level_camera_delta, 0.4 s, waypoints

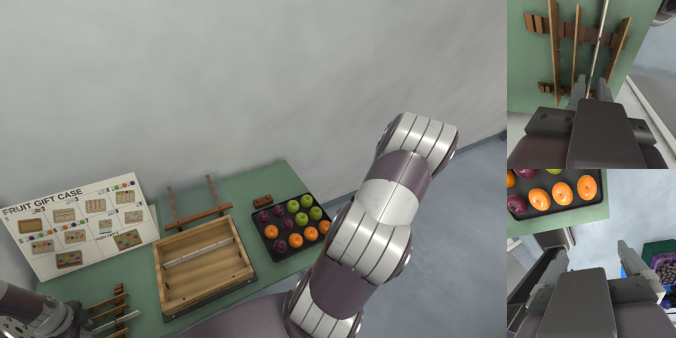R 338 679 391, 0 100 0, 92 0 40, 94. L -500 822 123, 0 100 0, 40 -1 -92, 24. Base. Camera 888, 0 72 69, 100 0 0

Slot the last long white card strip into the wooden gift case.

R500500500 L500536501501500500500
